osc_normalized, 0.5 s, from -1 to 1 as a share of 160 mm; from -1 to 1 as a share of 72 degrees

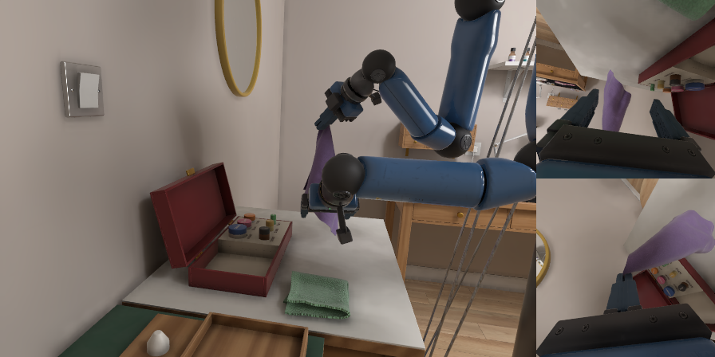R 455 -152 347, 59 -49 -64, -50 41 -77, 2. L 420 48 156, 15 -81 -56, 98 18 0, 90. Base. Camera 388 845 404, 21 -96 -21, -98 -22 3

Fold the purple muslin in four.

[0.000, 0.000, 0.000, 0.000, 0.000, 0.000, 1.00, 0.000, 0.000, 0.000, 0.000, 0.000, 0.000, -0.91, 0.000, 0.000, 0.000]
